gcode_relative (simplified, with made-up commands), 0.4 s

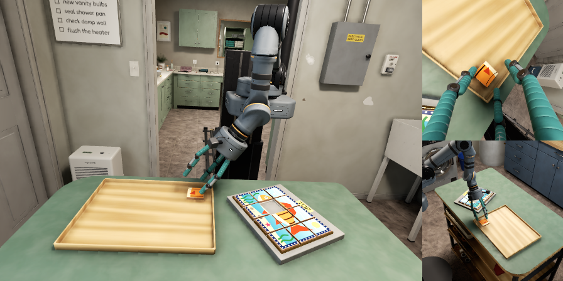R 454 -232 64, -2 -56 -83, -2 -83 56, 76. Base. Camera 1117 -240 475, -93 6 -37, 4 100 6

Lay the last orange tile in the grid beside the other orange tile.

G91 G1 X-1.0 Y-3.0 Z-6.2 A-0.2 B0.1 C-0.9 S75.9
